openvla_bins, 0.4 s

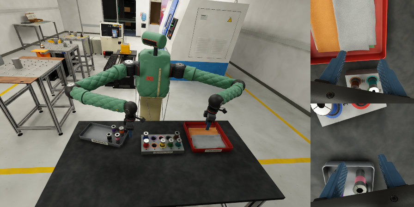R -169 202 1029, -7 83 56, 4 56 -83, 54. L 370 156 1054, -7 83 55, -22 53 -82, 56. Base. Camera 1747, 7 -83 -56

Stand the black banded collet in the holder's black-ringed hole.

57 120 136 128 130 129 126 128 128 128 128 128 128 130 128 128 128
